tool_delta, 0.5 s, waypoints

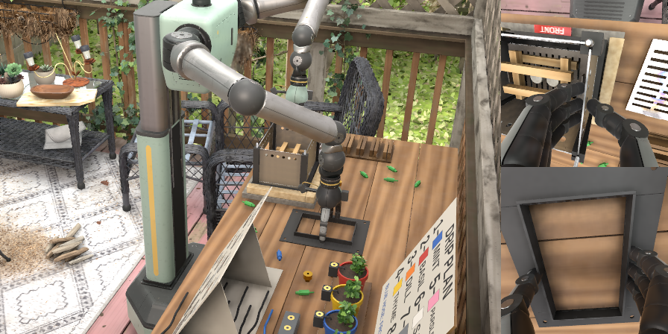R 252 1094 1669, 1 100 0, 28 0 96, 110, tips 0 -66 146, 23 62 146, 0 61 147, -23 61 147. L 171 949 2089, -6 98 -19, 25 20 95, 3, tips 0 12 144, 23 -8 147, 0 -8 147, -23 -9 146. Base. Camera 1113, 1 47 88, 100 -2 0

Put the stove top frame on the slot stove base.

R501499489501500500485t500539501i500478502m500478502r500477501 L500500500500500500510t500504501i500494500m500494500r500495500 B500500500
